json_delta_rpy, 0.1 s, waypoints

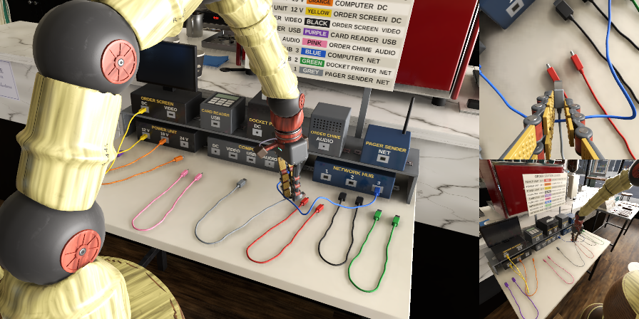R 667 88 59, 18 -6 -98, -32 -95 0, 14. Base. Camera -83 -434 682, 62 60 -51, 71 -70 3

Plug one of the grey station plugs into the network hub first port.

{"arm": {"position": {"x": 39.3, "y": -11.7, "z": 3.2}, "rotation": {"roll": -0.2, "pitch": -0.3, "yaw": 16.5}, "grip": 0.00}, "base": {"forward": -0.7, "left": -0.1, "turn_left": 0.0}}
